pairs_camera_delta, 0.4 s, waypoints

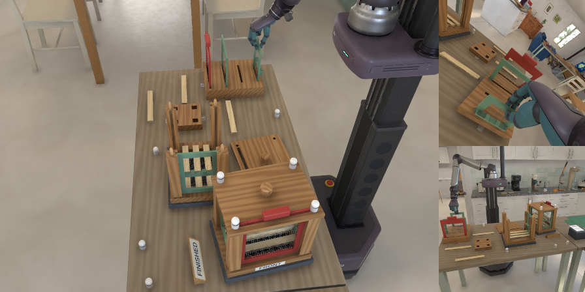R 164 -425 1670, -2 70 71, -99 6 -9, 3, tips 15 37 125, 24 55 126, 7 55 126, -9 40 62, -21 39 57. Base. Camera 1915, 0 -70 -72

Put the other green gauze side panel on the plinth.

position x=+0 y=-11 z=-12 grip=-3 thumb thumb_x=+0 thumb_y=+7 thumb_z=-3 index index_x=-1 index_y=-3 index_z=-1 middle middle_x=+0 middle_y=-5 middle_z=-2 ring ring_x=-1 ring_y=+1 ring_z=-2 little little_x=+0 little_y=+0 little_z=-2 | base forward=+0 left=+0 turn_left=+0.0
